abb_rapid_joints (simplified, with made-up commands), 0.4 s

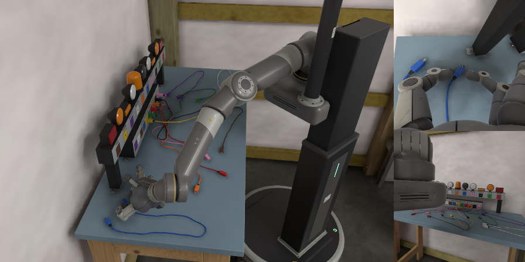R joints -83 92 44 38 100 -87 36, 169 810 871, 72 28 -64, 48 -87 16, 26, tips 0 -26 158, 30 125 156, 0 23 160, -30 125 157. Torso joints 860. Base. Camera -620 1118 1778, 63 -50 -60, -62 -78 0
MoveAbsJ [-83.5,91.7,44.2,37.6,100.1,-87.4,36.2], v10, fine, tool0;
g_MoveTo 25.8;
Set_thumb [0.0,-25.8,157.7];
Set_index [30.3,125.1,156.4];
Set_middle [0.0,23.2,160.1];
Set_ring [-30.3,124.5,156.9];
Set_torso [860.3];
Set_base [0.0,0.0,0.0];

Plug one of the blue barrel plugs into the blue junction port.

MoveAbsJ [-84.1,93.1,44.0,35.4,99.5,-86.2,35.2], v30, fine, tool0;
g_MoveTo 25.5;
Set_thumb [0.0,-25.9,157.8];
Set_middle [0.0,23.1,160.0];
Set_ring [-30.3,125.1,156.4];
